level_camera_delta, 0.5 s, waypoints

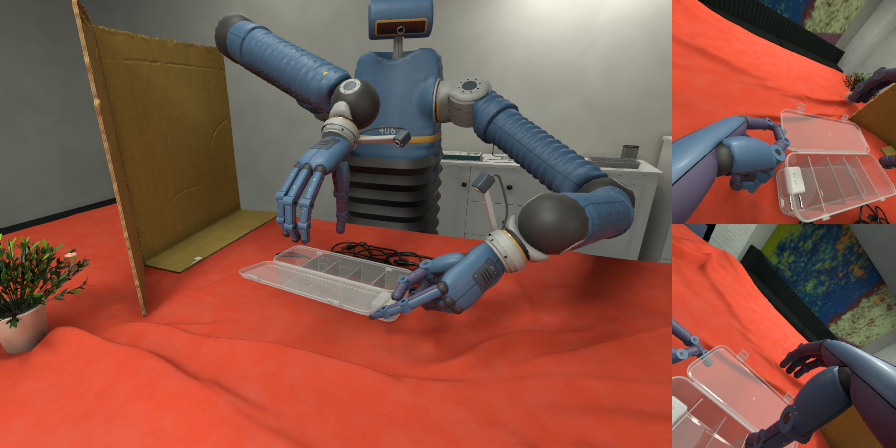R -27 207 565, -11 98 -18, -51 -21 -83, 98, tips 15 -15 141, 23 98 142, 6 98 142, -10 99 137. L 95 292 536, -70 42 57, 46 -34 82, 0, tips 35 -90 107, 29 -118 142, 6 -31 68, -9 -28 62. Camera 357, -1 33 94, 100 3 0

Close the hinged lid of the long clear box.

R500500500500500500499t500500500i500500500m500500500r500500500 L510452517t501500500i500500500m500500500r500500500
